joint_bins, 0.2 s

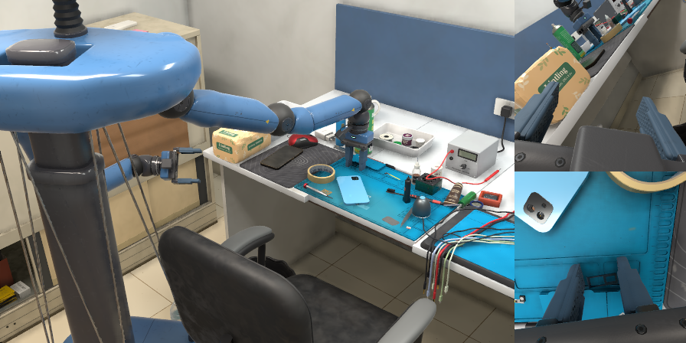R joints 45 58 33 -1 -94 -18, 525 -668 766, -5 2 -100, 45 89 0, 40. L joints -19 7 78 93 -67 -146, 468 -134 760, 7 -100 2, -64 -6 -77, 94. Torso joints 515. Base. Camera -1325 -737 1774, 85 19 -49, 19 -98 -4

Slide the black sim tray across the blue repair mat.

128 128 128 128 128 128 91 128 128 128 128 128 128 254 128 128 128 128
